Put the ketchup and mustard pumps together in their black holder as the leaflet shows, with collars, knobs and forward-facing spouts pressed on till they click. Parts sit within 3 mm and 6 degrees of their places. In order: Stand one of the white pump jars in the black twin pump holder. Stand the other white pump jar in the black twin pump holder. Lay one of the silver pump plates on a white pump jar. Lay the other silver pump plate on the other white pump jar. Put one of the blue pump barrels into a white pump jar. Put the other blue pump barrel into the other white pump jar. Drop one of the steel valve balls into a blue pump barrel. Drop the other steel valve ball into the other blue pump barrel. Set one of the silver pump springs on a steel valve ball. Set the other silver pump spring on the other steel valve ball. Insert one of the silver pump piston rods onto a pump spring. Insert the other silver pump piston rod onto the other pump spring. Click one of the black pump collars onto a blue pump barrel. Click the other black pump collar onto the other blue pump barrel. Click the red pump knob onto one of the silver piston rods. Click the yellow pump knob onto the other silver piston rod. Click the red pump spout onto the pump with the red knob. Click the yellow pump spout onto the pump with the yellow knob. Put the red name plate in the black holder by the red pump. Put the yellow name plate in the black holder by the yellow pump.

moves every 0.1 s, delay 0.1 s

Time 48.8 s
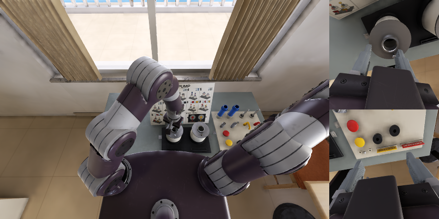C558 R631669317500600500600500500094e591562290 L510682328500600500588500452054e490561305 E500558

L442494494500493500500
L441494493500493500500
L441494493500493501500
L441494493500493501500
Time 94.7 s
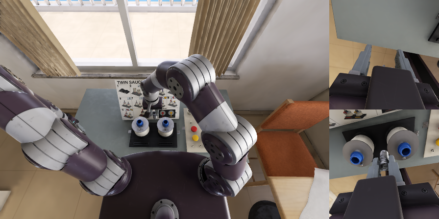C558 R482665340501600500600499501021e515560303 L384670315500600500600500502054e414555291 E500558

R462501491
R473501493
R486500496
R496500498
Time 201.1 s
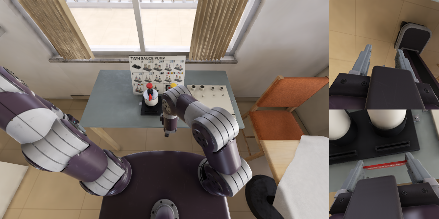C558 R504706363500571571600500500089e509598315 L384671315500600500600500502054e414556291 E500558

R447500508500499500500
R456500521
R466500532
R478499533
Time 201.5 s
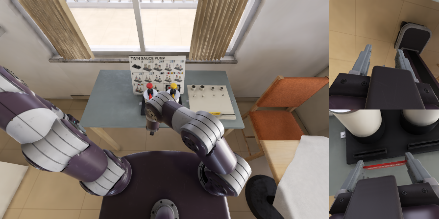C558 R481707367500571571600499500089e498601311 L384671315500600500600500502054e415556292 E500558

R487499527
R495498515
R500498505
hold
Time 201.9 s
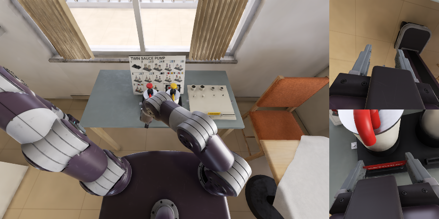C558 R474707377499571570600500501089e497605314 L384671315500600500600500502054e415556291 E500558

hold
hold
hold
hold
R502499500
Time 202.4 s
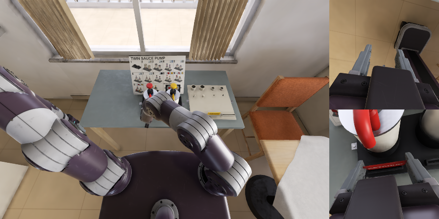C558 R474707378499571571600500501089e497605315 L384671315501600500600499502054e415556291 E500558

hold
R502499499
hold
hold
R498502498500500497500
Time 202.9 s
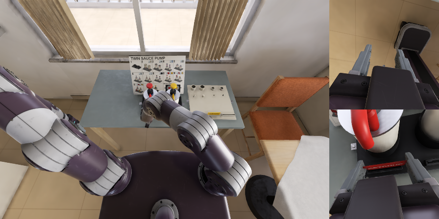C558 R474707378499571571600500501089e497605315 L384671315501600500600499502054e415556291 E500558

R495506496500500494500
R496506496500500495500
R498505497
R501502500
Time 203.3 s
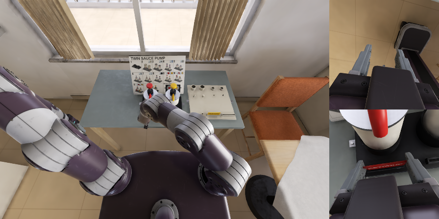C558 R473709377503571571600494501089e495608314 L384671315501600500600499502054e415556291 E500558

R502502501
R502502502
R502502503
hold
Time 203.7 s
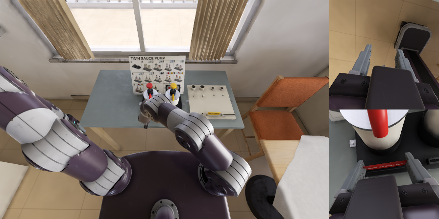C558 R472710378503571570600495501089e495608315 L384671315500600500600500502054e414556292 E500558

hold
R500499500
R499500499501501502500
R499502499501501505500
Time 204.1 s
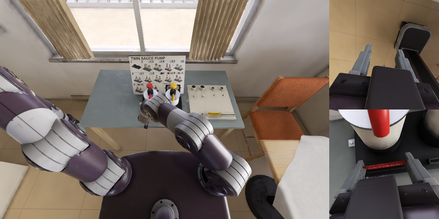C558 R472710378503571570600494501089e495609315 L384671315500600500600500502054e415556292 E500558

R500502499501500507500
R501501499
hold
hold
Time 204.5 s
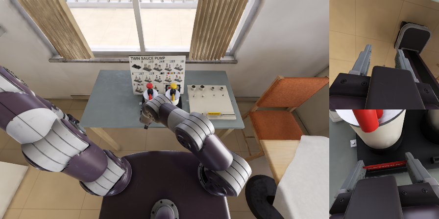C558 R472711378499571571600501501089e496610315 L384671315501600500600499502054e415556291 E500558

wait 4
R501499498
hold
hold
hold
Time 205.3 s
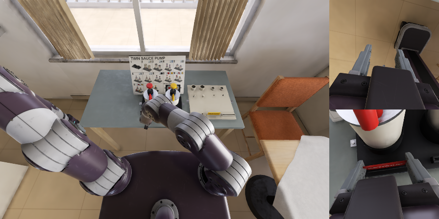C558 R472711377499571571600501501089e496610314 L384671315501600500600499502054e415556291 E500558

R501502499
R501505499500500500510
hold
hold
R501499499
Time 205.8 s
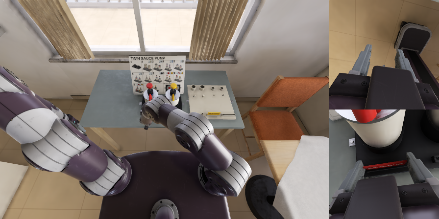C558 R472713377499571571600501501094e496611315 L384671315501600500600499502054e415556291 E500558

R501498497
R501493490
R502488481
R508487475
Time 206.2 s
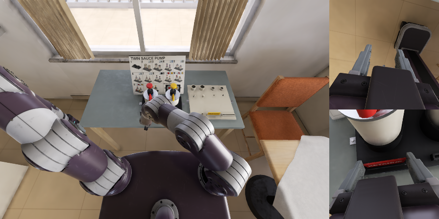C558 R472711375499571571600501501094e495610314 L384671315501600500600499502054e415556291 E500558

R518489473
R531492475
R543494479500500501500
R551497486
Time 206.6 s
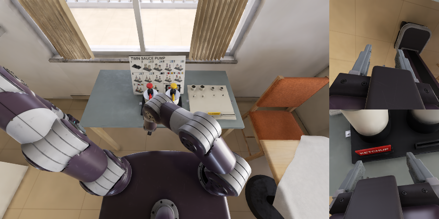C558 R481707365498571571600501501094e497602310 L384671315501600500600499502054e415556292 E500558

R555499493
R557500497
R556500498
R555500498500501500500
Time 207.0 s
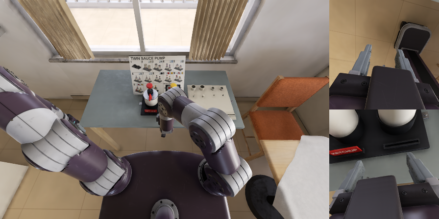C558 R501707363498571571600501502094e508599314 L384671315501600500600499502054e414556291 E500558

R555499499
R555499498
R555500498
R555500499500500500500
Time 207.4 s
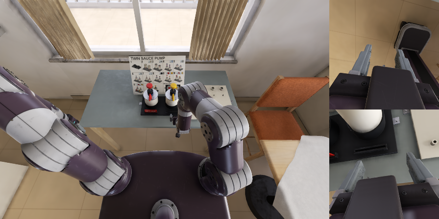C558 R524707363498571571600501501094e526598321 L384671315501600500600499503054e414556291 E500558

R555499499
R555499498
R555500498500501500500
R555500499
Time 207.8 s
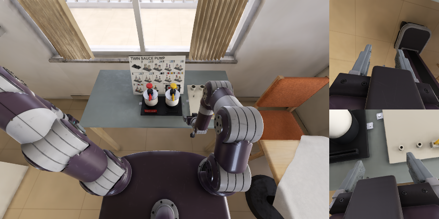C558 R549707363498571570600501502094e548598324 L384671315501600500600499503054e414556291 E500558

R555500500
R555499500
R555498502
R553498505
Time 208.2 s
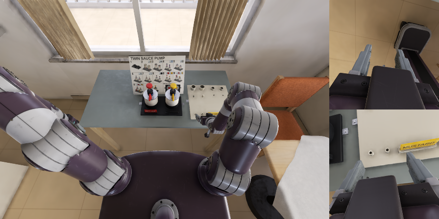C558 R572707363498571570600501501094e571598321 L384671315501600500600499502054e414556291 E500558

R549499507500501501500
R539498507
R527498505
R514498503500500499500
